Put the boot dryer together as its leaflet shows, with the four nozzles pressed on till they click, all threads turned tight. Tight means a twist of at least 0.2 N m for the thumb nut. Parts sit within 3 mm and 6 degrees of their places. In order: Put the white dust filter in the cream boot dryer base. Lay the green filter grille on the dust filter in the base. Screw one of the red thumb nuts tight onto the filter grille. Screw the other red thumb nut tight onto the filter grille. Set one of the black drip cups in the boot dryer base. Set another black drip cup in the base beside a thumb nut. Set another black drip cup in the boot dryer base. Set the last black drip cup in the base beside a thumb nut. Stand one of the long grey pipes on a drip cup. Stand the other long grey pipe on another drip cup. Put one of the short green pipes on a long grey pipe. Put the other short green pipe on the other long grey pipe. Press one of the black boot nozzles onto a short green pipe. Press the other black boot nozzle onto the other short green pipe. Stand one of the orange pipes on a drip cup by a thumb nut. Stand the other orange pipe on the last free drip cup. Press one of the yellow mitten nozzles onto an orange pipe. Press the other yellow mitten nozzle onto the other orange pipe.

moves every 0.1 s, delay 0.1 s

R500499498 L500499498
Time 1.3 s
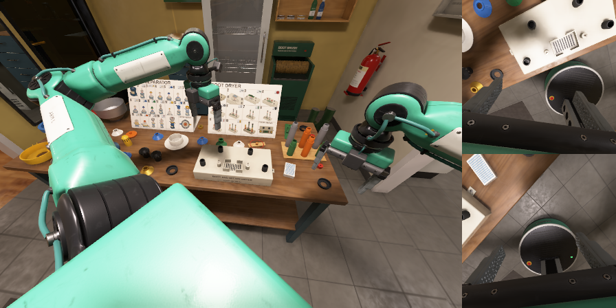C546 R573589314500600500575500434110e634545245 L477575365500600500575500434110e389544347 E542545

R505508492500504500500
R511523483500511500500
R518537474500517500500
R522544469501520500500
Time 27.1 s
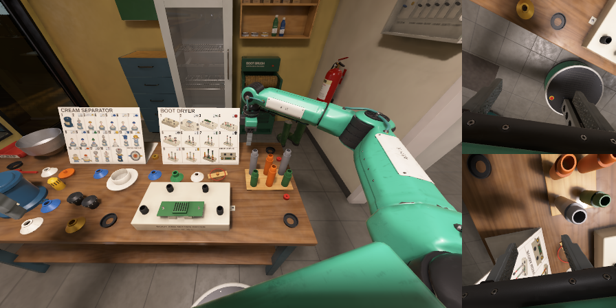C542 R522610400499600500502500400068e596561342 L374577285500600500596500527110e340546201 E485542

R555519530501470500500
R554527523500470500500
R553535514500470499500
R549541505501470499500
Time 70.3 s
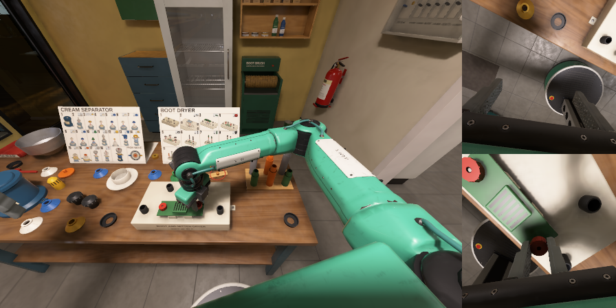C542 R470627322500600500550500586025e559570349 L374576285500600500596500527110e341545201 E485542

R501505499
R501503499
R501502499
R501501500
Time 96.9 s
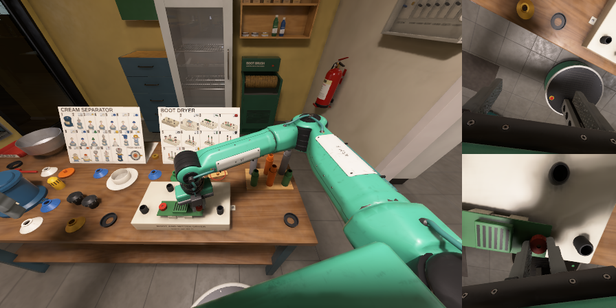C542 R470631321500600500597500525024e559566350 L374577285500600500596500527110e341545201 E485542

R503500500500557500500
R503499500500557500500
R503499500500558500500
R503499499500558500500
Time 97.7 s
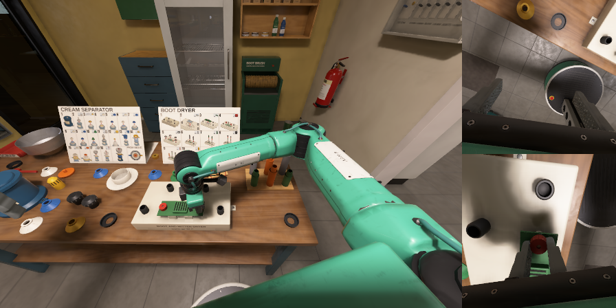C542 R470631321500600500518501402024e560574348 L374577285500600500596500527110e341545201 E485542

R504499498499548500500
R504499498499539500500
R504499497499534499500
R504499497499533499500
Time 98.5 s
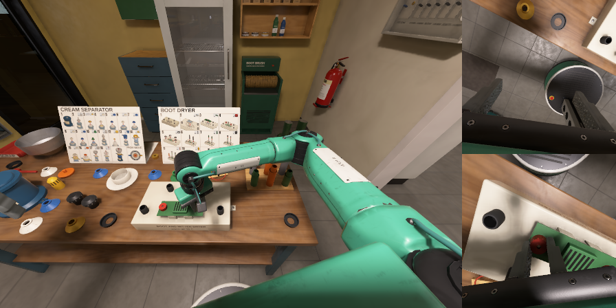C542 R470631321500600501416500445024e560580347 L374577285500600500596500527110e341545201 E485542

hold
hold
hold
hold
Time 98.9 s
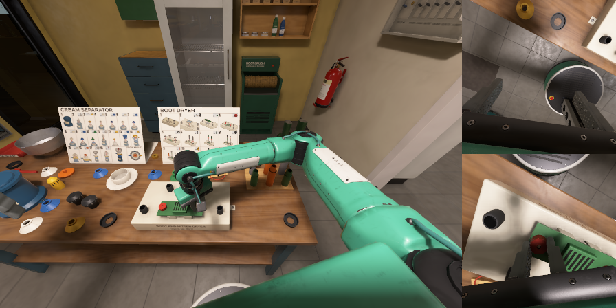C542 R470631322500600501420500440024e559580347 L374577285500600500596500527110e341545201 E485542

R502499499500519500500
R502499499500535501500
R502499499500529501500
hold
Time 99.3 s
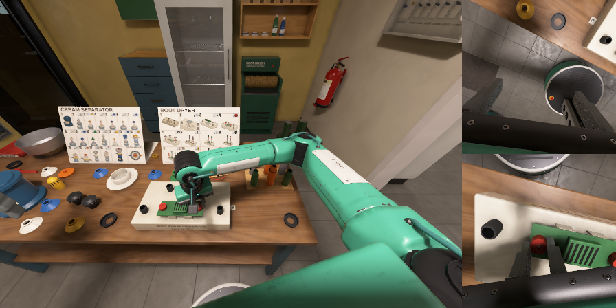C542 R470631322500600501406500466024e560581347 L374577285500600500596500527110e341545201 E485542

R501499499
hold
R501499499500502500527
hold
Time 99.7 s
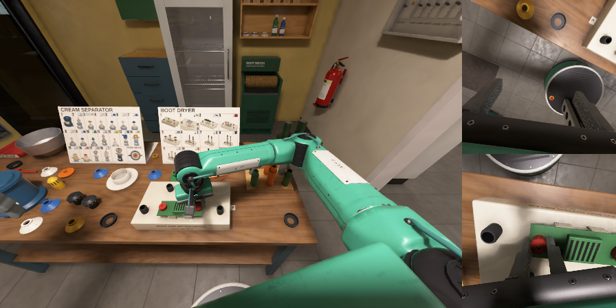C542 R470631322499600501405500469024e560582347 L374577285500600500596500527110e341545201 E485542

hold
hold
R501497501
R499488507
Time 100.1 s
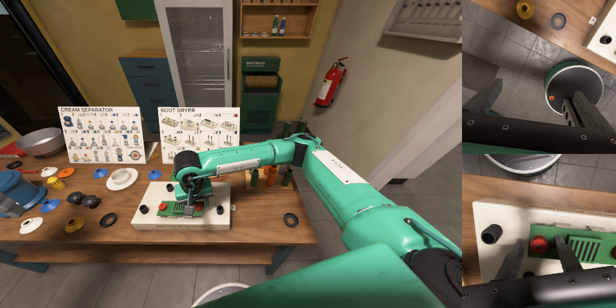C542 R470631322500600501404500471051e559582347 L374577285500600500596500527110e341545201 E485542

R499478515500501501500
R506474531500509502500
R516474545500519504500
R525476553500525504500
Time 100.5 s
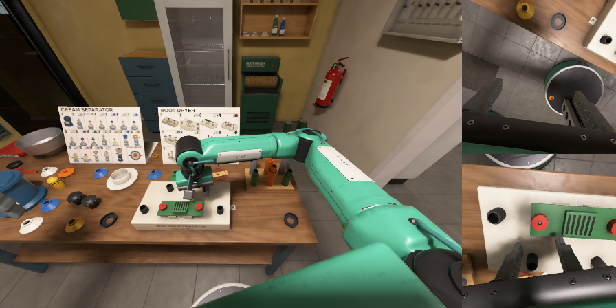C542 R471622331498600501402498479051e562578348 L374577285500600500596500527110e341545201 E485542

R530477554500526505500
R533480554500526505500
R535482553499526505500
R538485552499526505500
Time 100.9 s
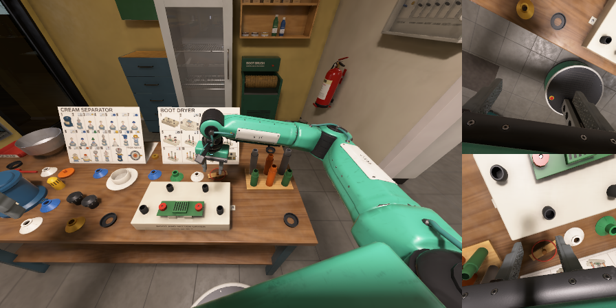C542 R483614354492600502402491517051e577574347 L374577285500600500596500527110e341545201 E485542

R539488552499526505500
R541491552498526505500
R542495550498526505500
R543498549498526505500e525496491
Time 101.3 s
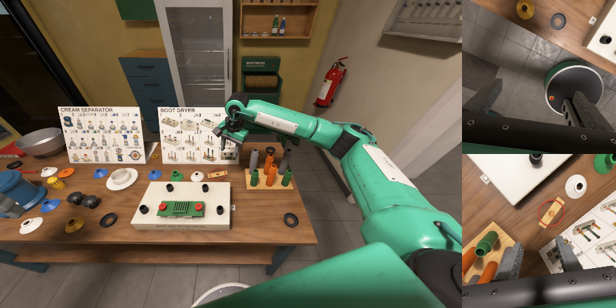C542 R499609376486599504416486552051e591573343 L374577285500600500596500527110e341546201 E485542

R544501548497526505500
R545505547497526505500
R546511545496526505500
R547516543496526506500
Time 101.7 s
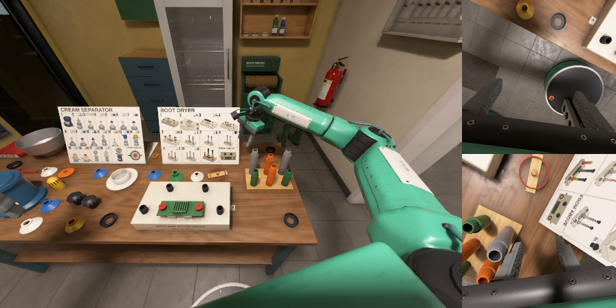C542 R517611396480598505442484580051e601572340 L374576285500600500596500527110e340546201 E485542

R547521540496526506500
R547526538496526506500
R545530534495525506500
R544536531494525506500
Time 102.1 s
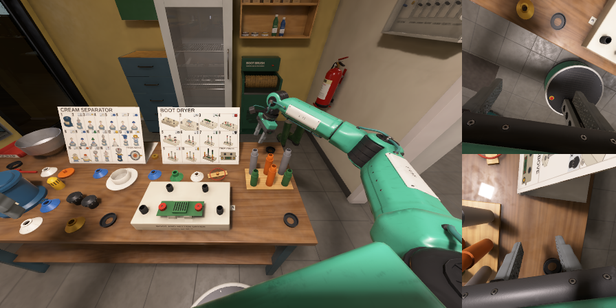C542 R536620413474596507477487596051e606575336 L374576285500600500596500527110e340546201 E485542

R542540527494525505500
R538542522495523505500
R534540517495521505500
R526533511496517504500
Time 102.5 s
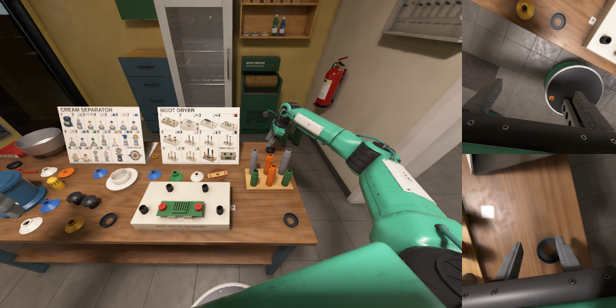C542 R553637424469595508512496599051e607581334 L374576285500600500596500527110e340546201 E485542

R517524506497512503500
R507512503499506502500
R502504500
hold
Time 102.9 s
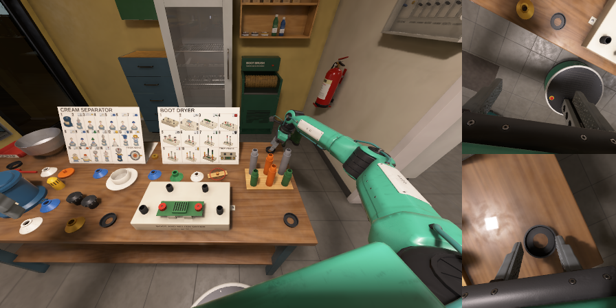C542 R559646427466594509526500596051e606586334 L374576285500600500596500527110e340546201 E485542

R500499499500500499500
hold
R500499499500500500532
R499503500
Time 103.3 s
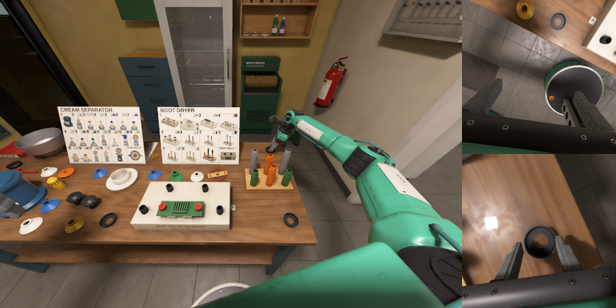C542 R559646427467594509526500596051e606585334 L374576285500600500596500527110e340546201 E485542

R498506501500500499500
R498508501
R499507500
R500508499
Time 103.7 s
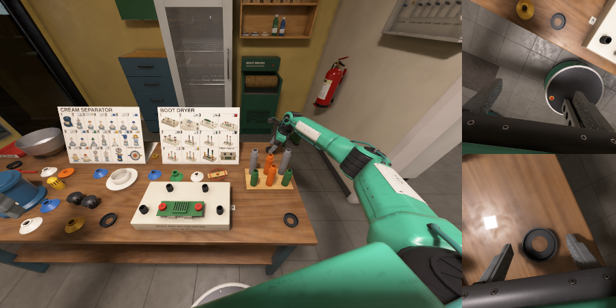C542 R558649428468594509526500596083e604586334 L374576285500600500596500527110e340546201 E485542

R501507499
R501506499
R500504499
hold
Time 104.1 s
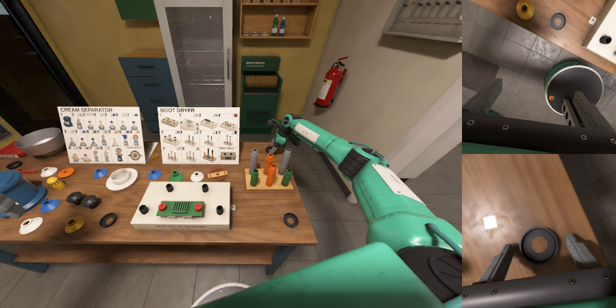C542 R558652428468594509526500596083e603588334 L374576285500600500596500527110e340546201 E485542

hold
hold
R500499499500500500470
hold
hold
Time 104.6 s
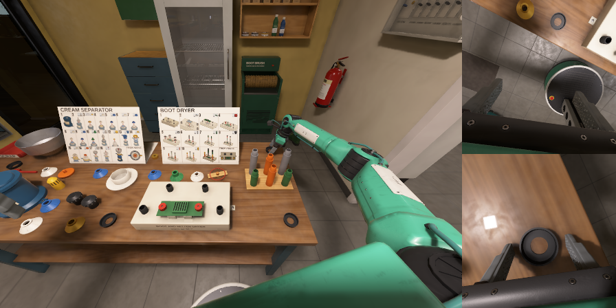C542 R558652428468594509526500596068e603588334 L374576285500600500596500527110e340546201 E485542

hold
hold
R501499499501500500493
R501493499501500500504
R500484499
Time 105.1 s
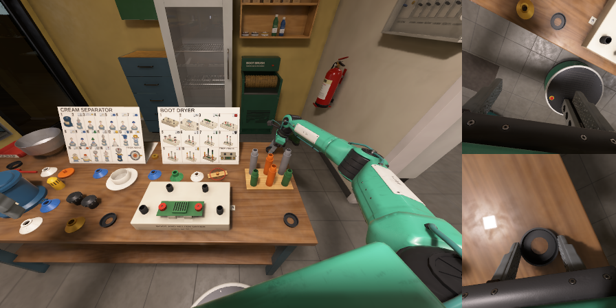C542 R558652428468594509526500596057e603588334 L374576285500600500596500527110e340546201 E485542

R498475500
R494472501
R484469499499497500500
R469466493499493500500
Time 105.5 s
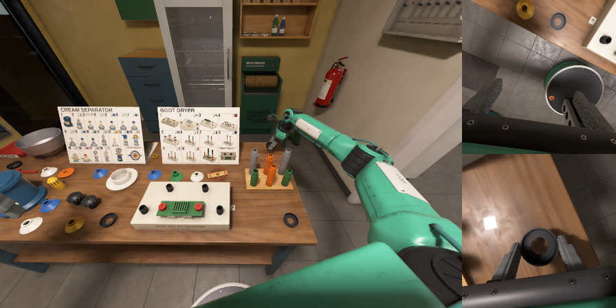C542 R556642428468594509526499596057e605585335 L374576285500600500596500527110e340546201 E485542

R457466485500491499500
R450468476500489499500
R448473469500488499500
R448477465500488500500
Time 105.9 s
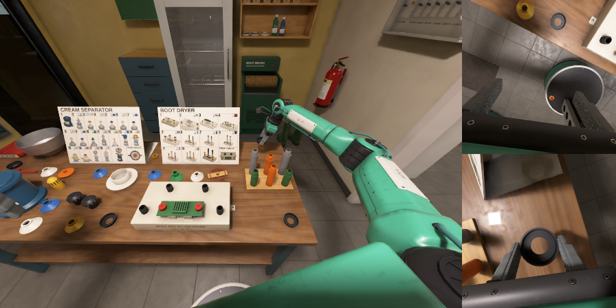C542 R538629421468595505513499599057e602580337 L374576285500600500596500527110e340546201 E485542

R448482462500488500500
R449485460499488500500
R450487457499488500500
R451489456499488500500
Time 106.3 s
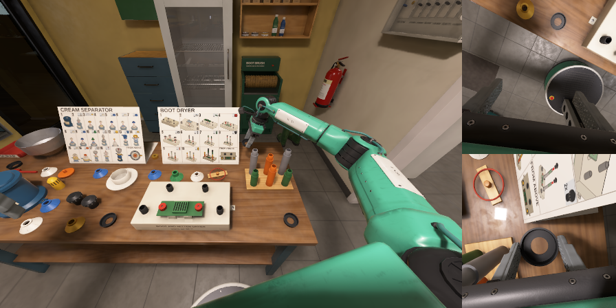C542 R517622405469595499496499600057e599579339 L374576285500600500596500527110e340546201 E485542

R453492454500488500500
R454494452500488501500
R455496450499488501500
R457499449499488501500
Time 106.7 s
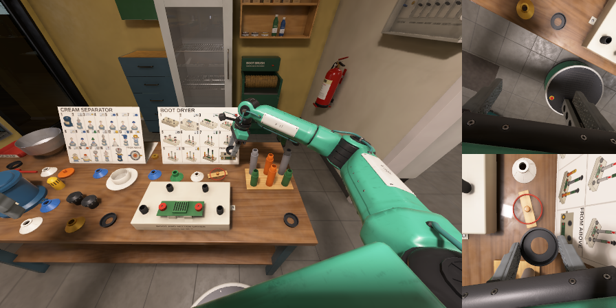C542 R497619386469595494479499598057e594580341 L374576285500600500596500527110e341546201 E485542

R460503447499487501500
R463506445499488501500
R467508445499488501500e482508503
R472511446500489502500
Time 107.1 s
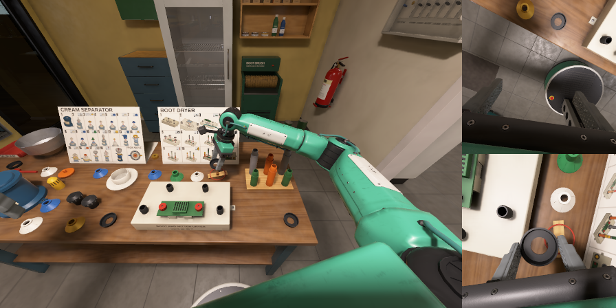C542 R480621364470595488462500593057e586584343 L374576285500600500596500527110e341545201 E485542

R479512453500490502500
R487511463499493501500
R493508477499495501500
R498503489
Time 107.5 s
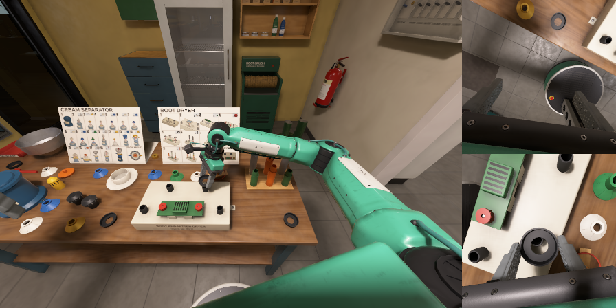C542 R472626346470594484451500587057e580587343 L374576285500600500596500527110e341545201 E485542

hold
R501499500
hold
R501501501500500499500
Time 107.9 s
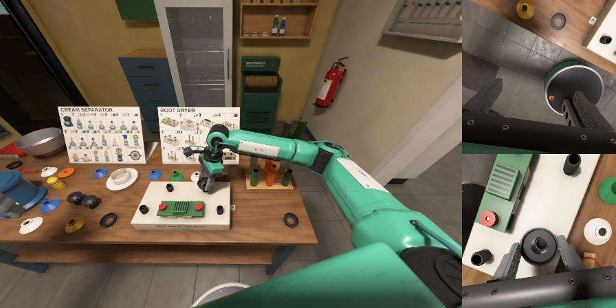C542 R472626345470594483450500586057e580588343 L374576285500600500596500527110e341545201 E485542

R501504502
R501507502501500499500
R501509501
R501510500
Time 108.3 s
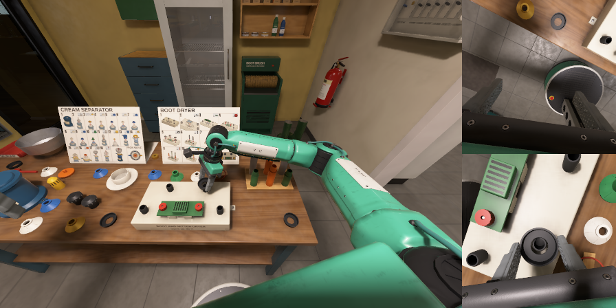C542 R472629346471594483450500586057e579589343 L374577285500600500596500527110e341545201 E485542

R501512499
R501513499
R501514500
R501511500
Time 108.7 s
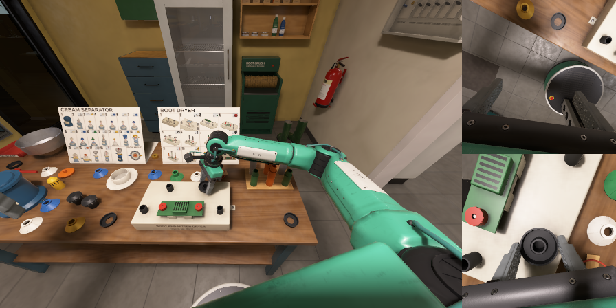C542 R472634346471594483450500586057e579591342 L374576285500600500596500527110e341545201 E485542

R501508500
R501504500
hold
hold
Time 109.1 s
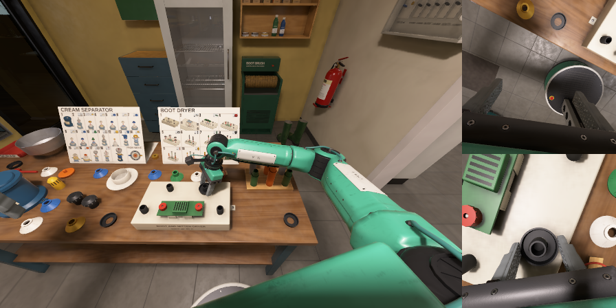C542 R472637346471594483450500586057e579593342 L374577285500600500596500527110e341545201 E485542

hold
R502500500500501500525
hold
R501500499500500500500
hold
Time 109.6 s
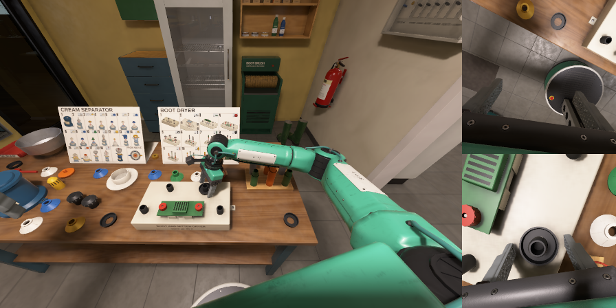C542 R472637346471594483450500587082e580593341 L374577285500600500596500527110e341545201 E485542

R503491498501499500500
R507479498501498500500
R515473495504488501500
R526477491510471503500
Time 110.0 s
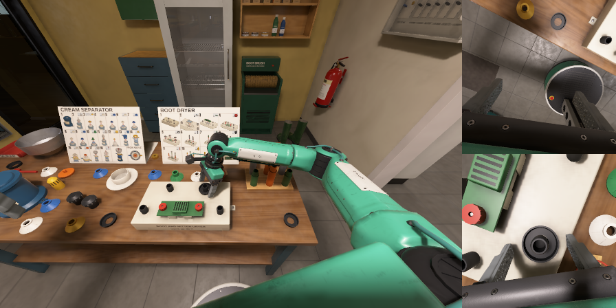C542 R473634345472595484449500586082e580591342 L374577285500600500596500527110e341545201 E485542

R534484489514458504500
R537489488514453503500
R537492488514453503500
R537495489513453503500
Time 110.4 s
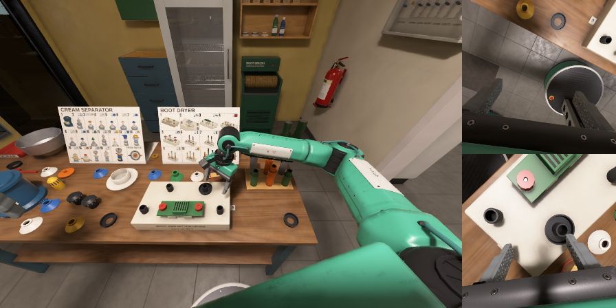C542 R485626342475596486413485548082e590586341 L374576285500600500596500527110e340545201 E485542

R538497488512453502500e530488490
R538498488512452502500e529487489
R538499488512451502500
R538500488511452502500
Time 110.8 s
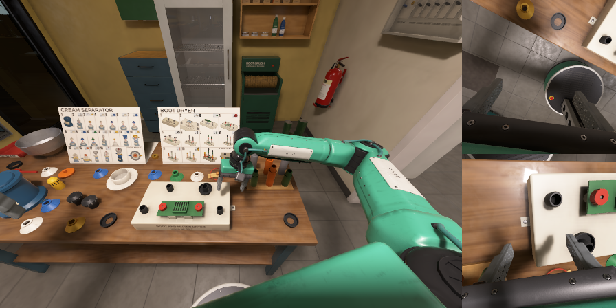C542 R500625337480597489405478479082e604581336 L374577285500600500596500527110e341546201 E485542

R538501488510452501500
R538503488509452500500
R537505488509452500500
R537506488508451500500
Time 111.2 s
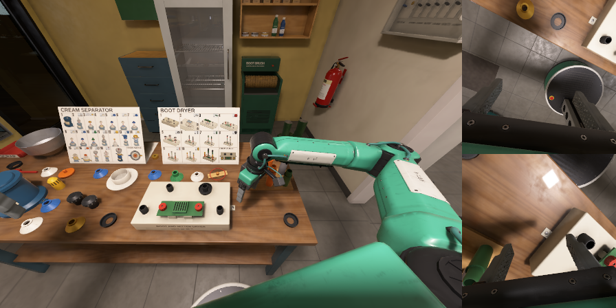C542 R516626332485599491442484420082e616578329 L374577285500600500596500527110e340546201 E485542

R538508488508451500500e528490477
R537510488507451500500
R536511488507451499500
R536513489506450499500
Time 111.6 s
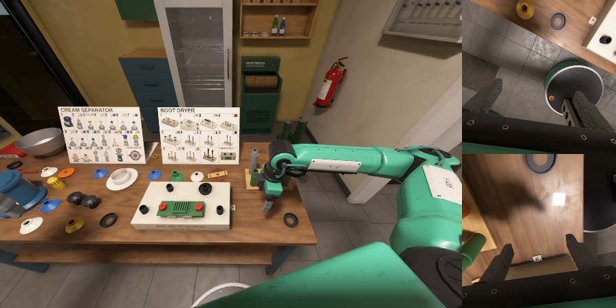C542 R531629328490599494507495400082e629574320 L374577285500600500596500527110e340545201 E485542

R535515489505451498500
R534517489505451498500
R533518490504451498500
R532520490504451497500
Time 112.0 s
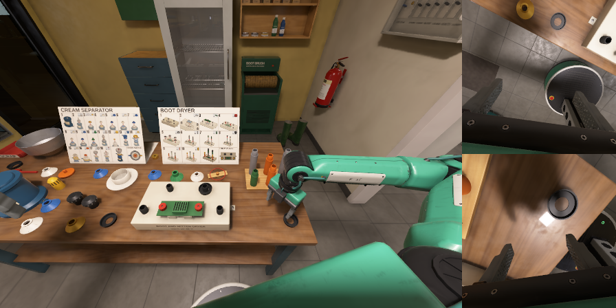C542 R545636324495600497571501429082e639572308 L374577285500600500596500527110e340545201 E485542

R528521491503454497500
R523520492502459497500
R516514495501471498500
R508507497501486499500
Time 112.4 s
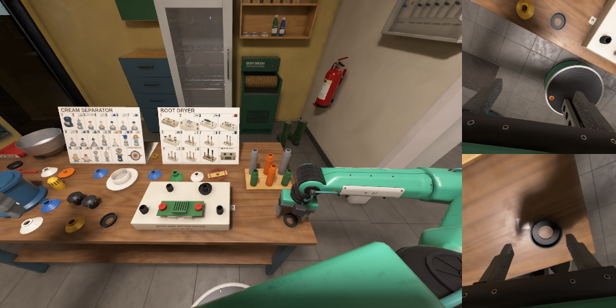C542 R557644320500600500599500487082e645570299 L374577285500600500596500527110e340545201 E485542

hold
hold
hold
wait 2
R500500500e498498503
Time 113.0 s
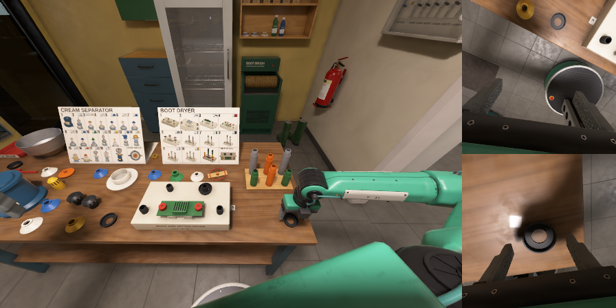C542 R559646320500600500600500499082e646570297 L374577285500600500596500527110e340545201 E485542

hold
R500499500
R500499499
hold
R500501499
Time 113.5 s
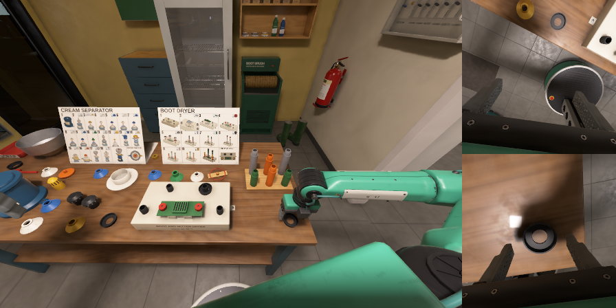C542 R559646320500600500600500499082e646569298 L374577285500600500596500527110e340545201 E485542

R501507500500499500500
R502514500
R502516500
R501514499
